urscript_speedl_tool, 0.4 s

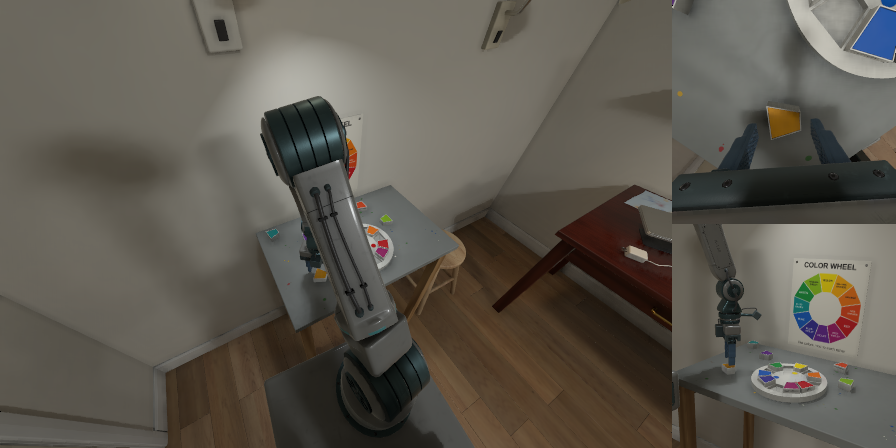R -54 698 453, 0 100 0, 98 0 -20, 60. Base. Camera 749, 0 72 69, 100 0 0

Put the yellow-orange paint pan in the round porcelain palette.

speedl(in_tool([0.001, 0.002, 0.053, 0.00, 0.00, 0.00]), a=5)
rq_move(116)
set_base([0.000, 0.000, 0.000])
